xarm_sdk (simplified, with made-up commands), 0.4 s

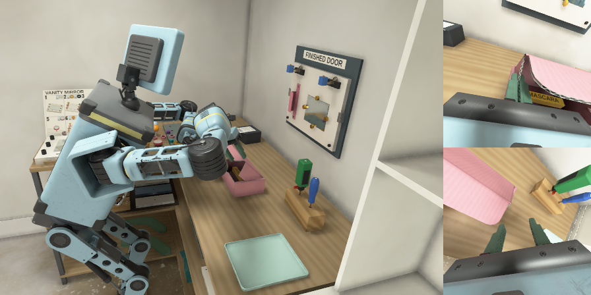R 526 -115 1028, 53 -8 -85, 66 -58 47, 50. L 547 106 934, 95 12 -28, 14 -99 4, 2. Base. Camera 236 -1100 1549, 20 88 -43, 98 -20 4
right.set_servo_cartesian([526.0, -114.9, 1028.2, 151.1, -14.9, 56.7])
right.set_gripper_position(385)
left.set_servo_cartesian([547.2, 106.2, 934.3, 172.7, -73.6, 14.9])
left.set_gripper_position(16)
base.move(0.0, 0.0, 0.0)

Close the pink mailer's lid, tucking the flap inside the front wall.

right.set_servo_cartesian([534.9, -65.8, 1063.2, 162.9, 0.5, 78.4])
right.set_gripper_position(470)
left.set_servo_cartesian([547.1, 105.6, 930.9, 172.9, -72.3, 14.4])
left.set_gripper_position(0)
base.move(-0.1, 0.0, 0.0)
